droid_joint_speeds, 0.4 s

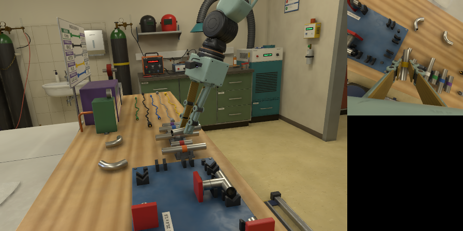R joints 30 29 115 30 20 -75, 730 -331 119, 36 -1 -93, 30 -94 13, 24. Torso joints 59. Base. Camera 879 448 394, -13 -95 -29, -99 15 -6

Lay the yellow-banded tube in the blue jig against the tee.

[-0.21, -0.12, 0.18, 0.08, 0.00, -0.60, 1.00, 0.000, 0.000, 0.000, 0.000]
